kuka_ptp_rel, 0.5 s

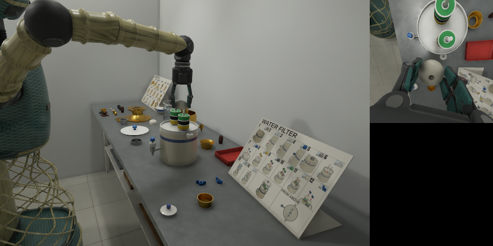R joints 131 44 50 89 -61 -82 -48, 801 -327 323, 0 0 -100, 99 -16 0, 54. Torso joints 550. Base. Camera 552 -1304 557, 25 92 -31, 97 -25 4

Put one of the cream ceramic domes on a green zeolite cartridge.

PTP_REL {A1 -2.88, A2 -7.01, A3 1.98, A4 -4.37, A5 2.35, A6 1.06, A7 2.31}
GRIP(43.7)
